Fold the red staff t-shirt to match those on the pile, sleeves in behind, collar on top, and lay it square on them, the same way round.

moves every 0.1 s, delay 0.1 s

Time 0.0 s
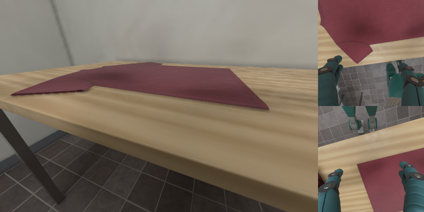C527 R522478293500600500417500555126t500425646i512574647m488574647e586434259 L452461328500600501583501445126t500575645i512426647m488426647e392421290 E533527

hold
E491499
E470497
E438494
E405491
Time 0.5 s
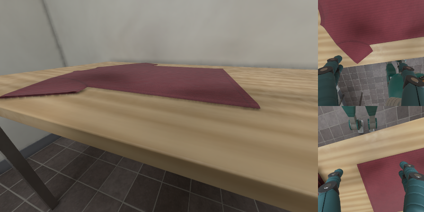C526 R515478295500600500411500546126t500425646i512574647m488574647e583434268 L442461322499600501589501454126t500575645i512426647m488426647e386422278 E527526

E376488
E358486
E351485
E357486
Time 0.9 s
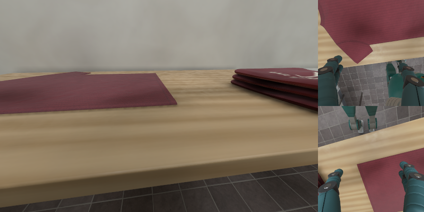C523 R476479294500600500400500491126t500425646i512574647m488574647e547435306 L400462277499600500600501508126t500575645i512426647m488426647e376423210 E495523

E375487
E404490
E439494
hold
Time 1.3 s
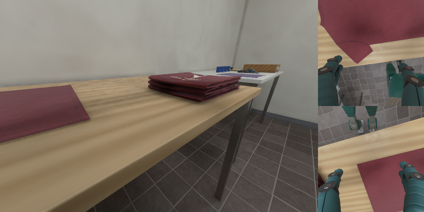C520 R449480278500600500413500450126t500425646i512574647m488574647e509436319 L387463231499600500587501550126t500575645i512426647m488426647e394424160 E470520

hold
hold
hold
hold
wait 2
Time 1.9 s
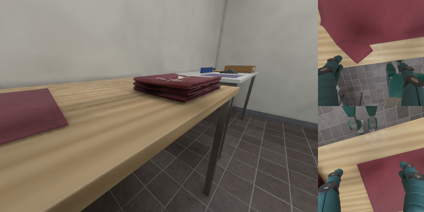C520 R446480274500600500417500444126t500425646i512574647m488574647e503437320 L387463223499600500583501556126t500575645i512426647m488426647e399424153 E466520

R500496500e498503500 L500496500e495502500
R500488499e495503500 L501489499e489501500
R500480499501500501500e495498499 L501481499501500500500e487496500
R500474499e496492497 L500474499e487492501
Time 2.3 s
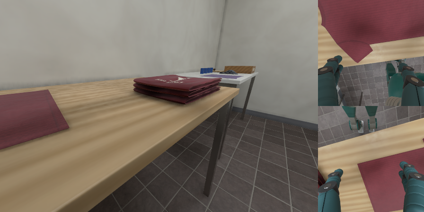C520 R446479274500600500417500444126t500425646i512574647m488574647e501441319 L388463222499600500583501556126t500575645i512426647m488426647e396428152 E466520

R501473499e497489496 L500473499501500501500e488490503
R500475499e499486495 L500475499e490489503
R500478499e500485495 L500478499e492487502
R500479500501500500500e502484495 L501480499e494485501
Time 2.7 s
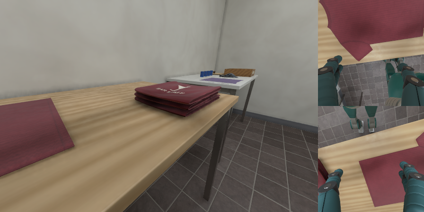C520 R447478272499600501417500444126t500425646i512574647m488574647e501445317 L389461221498600501583501555126t500575645i512426647m488426647e393433152 E466520

R500479500e503484494 L500480500e498481499
R500481500e503485494 L500481500e504474497
R500484500499500500500e504488494 L499483500500499499500e510467495
R499489501e505491494 L499489501e514463494
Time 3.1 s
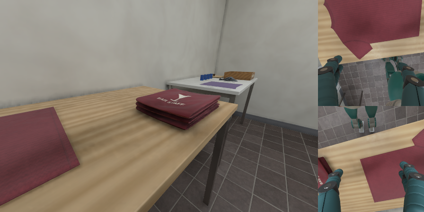C520 R448480271499600501417500444126t500425646i512574647m488574647e503449313 L390464220498600501583501555126t500575645i512426647m488426647e393436151 E466520

R499498502499500499500e503500496 L498498503499500499500e510474498
R499503502499500499500e500506499
R499504501 L499503501
hold
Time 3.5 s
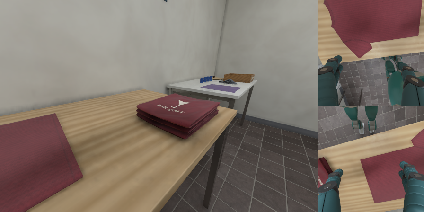C520 R448486271501600499417500444126t500425646i512574647m488574647e504455311 L389469220499600499583501556126t500575645i512426647m488426647e398431149 E466520

hold
hold
B493501507
B479501522
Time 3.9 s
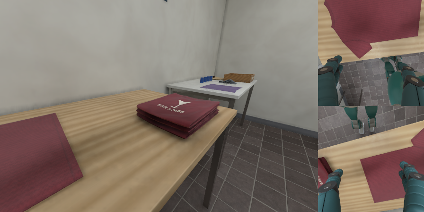C520 R448486271500600500417500444126t500425646i512574647m488574647e504455311 L389469220499600500583501556126t500575645i512426647m488426647e397431149 E466520

B462502539
B451502550
B449502552
B455502546
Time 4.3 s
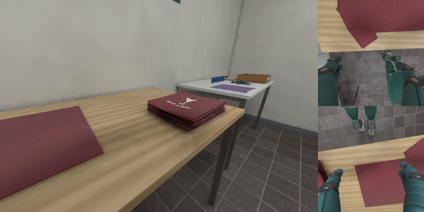C520 R448485271500600500417500444126t500425646i512574647m488574647e505455314 L389469220499600500583501556126t500575645i512426647m488426647e395431154 E466520

B469501533
B486500516
hold
R498501504
